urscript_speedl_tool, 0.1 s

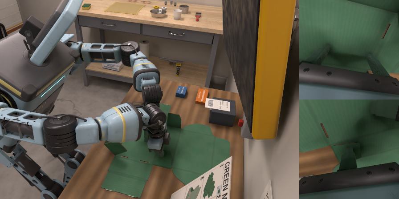R 66 775 676, 18 98 4, 26 -9 96, 0. L 25 788 817, 1 100 0, 30 0 95, 100. Base. Camera 803, 2 60 80, 100 -3 0

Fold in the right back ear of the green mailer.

speedl(in_tool([-0.046, -0.008, -0.013, 0.05, -0.08, -0.02]), a=5) # right
rq_move(254) # right
speedl(in_tool([0.000, 0.000, 0.000, 0.00, 0.00, 0.00]), a=5) # left
rq_move(23) # left
set_base([0.000, 0.000, 0.00])
